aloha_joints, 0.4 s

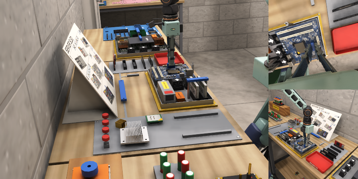R joints 51 31 6 104 -4 45 -42, 365 -349 69, 0 1 -100, -1 -100 -1, 11. Torso joints 369. Base. Camera 643 953 511, -7 -91 -40, -99 10 -6
[0.886, 0.538, 0.100, 1.820, -0.066, 0.792, -0.741, 0.08, 0.369, 0.000, 0.000, 0.000]

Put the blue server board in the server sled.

[0.892, 0.558, 0.102, 1.821, -0.060, 0.772, -0.748, 0.00, 0.370, 0.000, 0.000, 0.000]
